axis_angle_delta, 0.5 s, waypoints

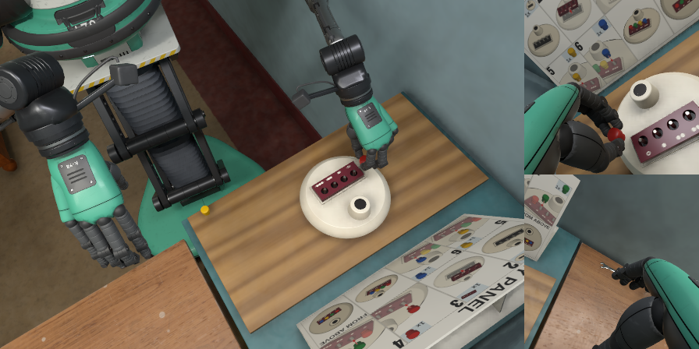R 501 -20 341, 0 0 -100, 100 0 0, 96, tips 15 -12 123, 21 106 124, 4 106 125, -13 107 122, -28 104 102. L 452 395 113, 0 0 -100, -99 -16 0, 9, tips 16 -37 123, 23 -60 125, 5 -60 124, -10 -42 57, -22 -42 51. Base. Camera 805 133 863, -48 7 -88, 38 92 -13

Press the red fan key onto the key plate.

right position: 0.0 0.0 0.0
left position: -0.3 -1.6 -1.1; rotation: -0.47 0.40 -0.79 0.9; gripper: 0.0; thumb: 0.3 -2.3 -1.0; index: -0.2 1.3 -0.5; middle: 0.1 1.1 -0.6; ring: 0.0 -0.1 -0.1; little: 0.1 0.1 0.1
base: 0.0 0.0 0.0
